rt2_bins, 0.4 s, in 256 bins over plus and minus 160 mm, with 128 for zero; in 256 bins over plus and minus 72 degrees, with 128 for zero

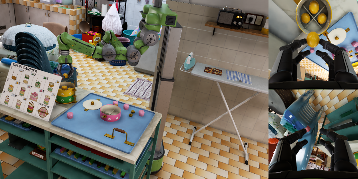R 517 -266 992, 52 -9 -85, -39 86 -33, 35, tips 18 -26 147, 18 25 146, -18 25 146, -18 -26 146. L 634 326 1040, -6 14 -99, -93 -38 0, 30, tips 19 22 147, 18 -24 147, -18 -16 144, -18 15 144. Base. Camera 255 1835 1761, -6 -89 -46, -99 1 11

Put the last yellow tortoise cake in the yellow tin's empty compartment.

0 128 128 128 128 128 128 183 128 128 128 128 128 128 128 128 128 128 128 128 126 130 80 128 128 128 224 128 128 128 128 128 128 128 128 128 128 128 128 128 128 128
